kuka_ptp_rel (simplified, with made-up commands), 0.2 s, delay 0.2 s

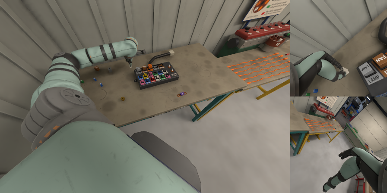R joints 54 132 -43 120 -100 70 -154, 356 -472 358, 0 0 -100, 91 -42 0, 81, tips 13 -10 103, 18 89 104, 3 90 105. L joints 35 74 -35 103 78 -113 133, 469 466 109, 0 0 -100, -43 -90 0, 3, tips 13 -27 105, 15 -47 106, 6 -38 52. Torso joints 319. Base. Camera 78 42 556, 43 33 -84, 57 -82 -3

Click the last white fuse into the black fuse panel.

R: PTP_REL {A1 0.06, A2 0.08, A3 -0.05, A4 0.06, A5 0.05, A6 -0.04, A7 0.00}
L: PTP_REL {A1 5.08, A2 -6.45, A3 -2.46, A4 -3.67, A5 -0.79, A6 -2.96, A7 0.74}
L: GRIP(0.0)
